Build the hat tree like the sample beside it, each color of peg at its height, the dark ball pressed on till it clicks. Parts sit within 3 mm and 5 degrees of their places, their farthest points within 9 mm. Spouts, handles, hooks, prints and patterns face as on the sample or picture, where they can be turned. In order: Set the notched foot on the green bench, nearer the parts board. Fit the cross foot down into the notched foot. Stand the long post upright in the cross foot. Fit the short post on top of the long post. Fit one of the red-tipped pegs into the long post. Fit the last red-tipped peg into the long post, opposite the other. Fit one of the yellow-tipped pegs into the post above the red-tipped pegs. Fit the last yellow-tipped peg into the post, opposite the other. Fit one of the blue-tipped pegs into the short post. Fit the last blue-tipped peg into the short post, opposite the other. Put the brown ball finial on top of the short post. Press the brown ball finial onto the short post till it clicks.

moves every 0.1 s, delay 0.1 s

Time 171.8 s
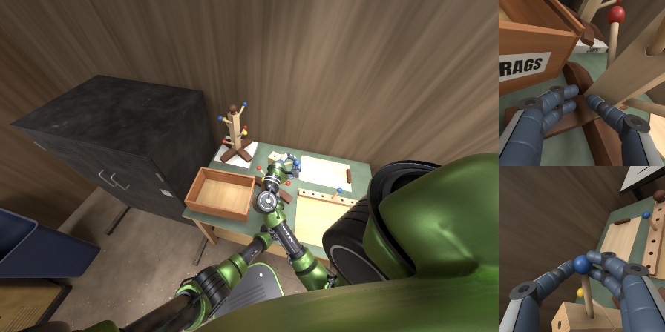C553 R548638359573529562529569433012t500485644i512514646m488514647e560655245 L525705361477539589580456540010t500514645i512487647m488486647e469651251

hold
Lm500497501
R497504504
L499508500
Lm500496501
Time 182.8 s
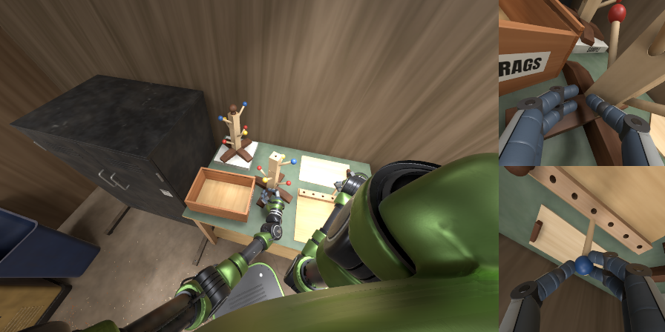C553 R611674358507589545413527459015t500484644i512517646m488515646e545658262 L525705361477539589580456540010t500514645i512487647m488487646e470651251

R452475542490490491500
R449477544490490491500
R446479544491490492500
R445481543492490492500
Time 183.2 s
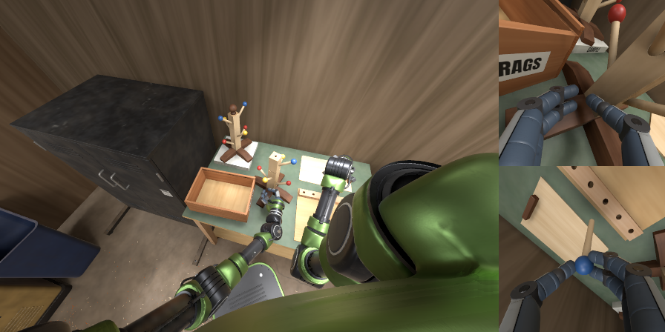C553 R596665372512593535422531446014t500485644i512517646m488516646e549658273 L525705361477539589580456540010t500514645i512487647m488487646e470651251

R444482542492491492500 Lm500490503
R443483542492491492500
R442484541492492492500
R441487540493492491500t500521490m500481491
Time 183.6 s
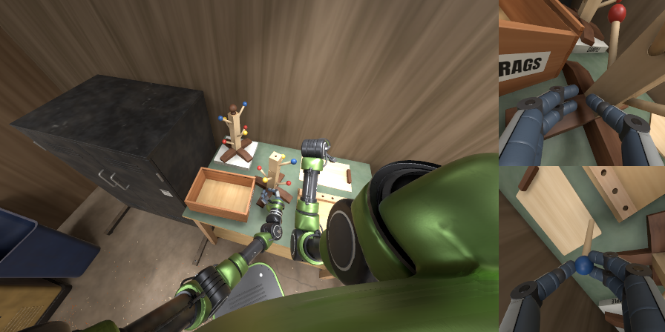C553 R577659387518595527431532435014t500485644i512517646m488516646e548655288 L525705361477539589580456540010t500514645i512487647m488487647e470651251

R440490538493493491500
R438493536493493491500
R437495534493493490500
R435497531492493490500
